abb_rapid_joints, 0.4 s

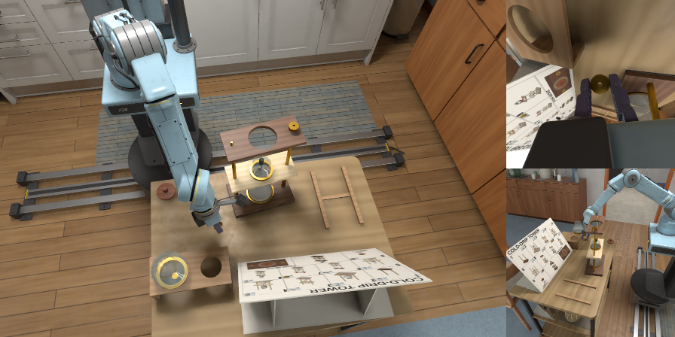R joints -21 55 -4 86 18 27 64, 661 234 832, 24 21 -95, -92 -27 -29, 25. Torso joints 530. Base. Camera 1002 275 1742, -49 8 -87, 15 99 0
MoveAbsJ [-21.5,55.0,-3.6,86.3,17.8,26.8,64.4], vmax, fine, tool0;
g_MoveTo 24.8;
Set_torso [529.8];
Set_base [0.0,0.0,0.0];

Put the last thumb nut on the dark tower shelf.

MoveAbsJ [-16.1,41.9,1.6,95.0,6.0,27.4,43.8], vmax, fine, tool0;
g_MoveTo 16.2;
Set_base [0.0,0.1,0.0];
